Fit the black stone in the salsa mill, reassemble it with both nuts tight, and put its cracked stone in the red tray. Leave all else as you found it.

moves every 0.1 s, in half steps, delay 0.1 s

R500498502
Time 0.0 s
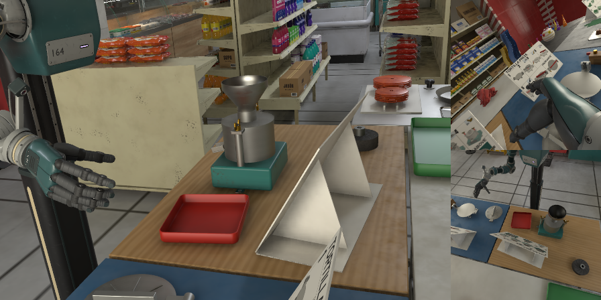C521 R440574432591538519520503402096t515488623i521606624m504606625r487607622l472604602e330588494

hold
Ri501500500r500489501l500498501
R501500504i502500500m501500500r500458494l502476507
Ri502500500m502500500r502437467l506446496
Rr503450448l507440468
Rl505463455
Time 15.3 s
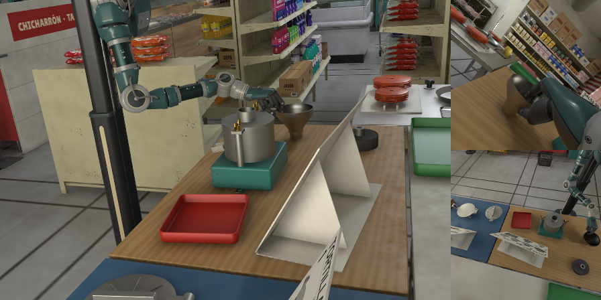C521 R534624654548586483585450483000t518537624i523549625m507550623r490543556l478542551e412594639

R498498502
hold
hold
hold
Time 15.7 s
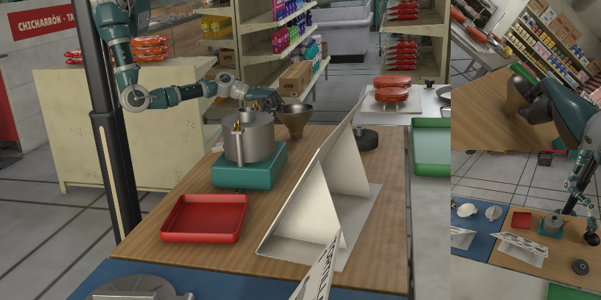C521 R534624654548586483585450483000t518537624i523549625m507550623r490543556l478542551e412594639

Rt497527488
hold
Rt497524489i498490495m499493496
R498500502t498511496i499496498m499497498
Rt501500500i499500500m499500500
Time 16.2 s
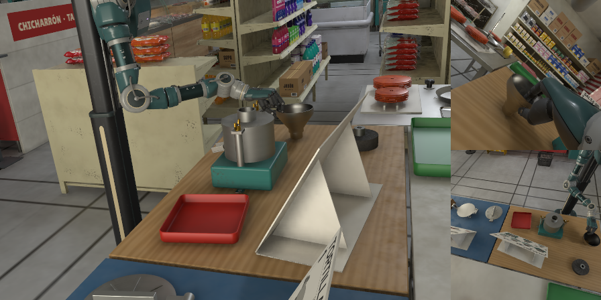C521 R534624654548586483585450483000t517537624i523549625m507551623r490543556l478542551e412594639

R498500502t501499500i500501500m500501500
Rt501499500i500502500m501501500
Rt500498500i500502500m501502500
Rt500497500i500504500m500504500
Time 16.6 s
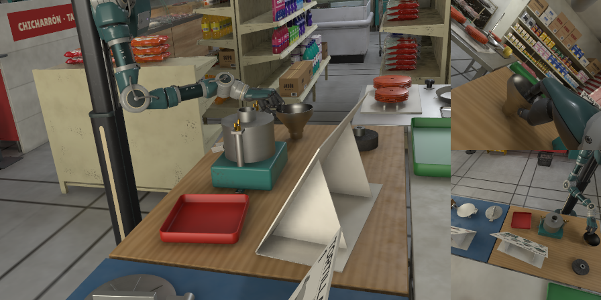C521 R534625654548586483585450483002t518534625i524551625m507552623r490543556l478542551e411594639

Rt499492500i500514500m500511501r500500503l501498502
Rt498488500i500517500m500516502r500499504l500499503
Rt498484500i500520500m500519502r500498507l501498506
Rt499483500i500518500m499519501l500500504
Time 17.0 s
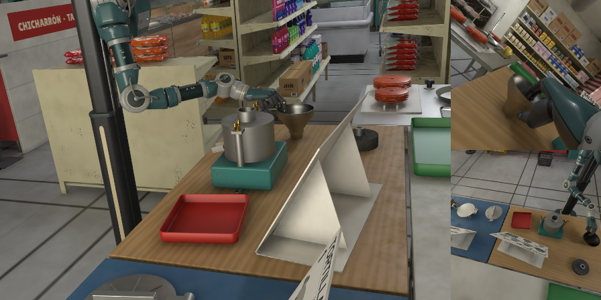C521 R534625654548586483585450483021t517527625i523564625m507563624r490542559l478540553e411594639

Rt499488500i500513500m499513500r500501503l500500502
Rt500494500r500500502l500500502
Rm500503500r500500502
Rm500501500
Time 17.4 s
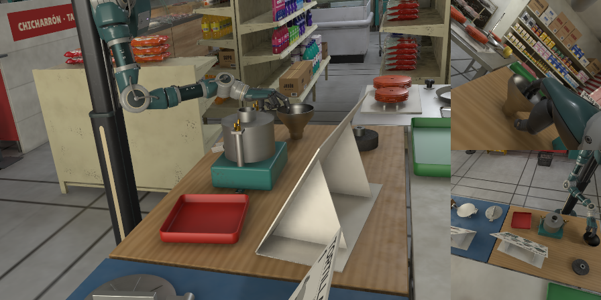C521 R534625654548586483585450483056t515511625i523582625m506582625r490541564l478540557e411594639

Rl501500501
Rr500499501
R493488503l500499501
R485474506
R476460510
